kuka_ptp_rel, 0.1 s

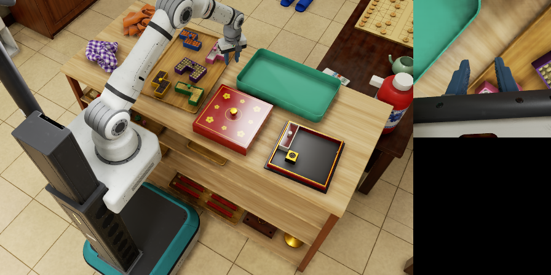R joints 10 52 81 -1 47 121, 686 -108 87, 0 -1 -100, -77 64 -1, 36. Torso joints 546. Base. Camera -400 -681 1314, 46 31 -83, 53 -85 -2

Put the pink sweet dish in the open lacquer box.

PTP_REL {A1 -1.95, A2 0.98, A3 -2.21, A4 0.00, A5 1.23, A6 1.95}
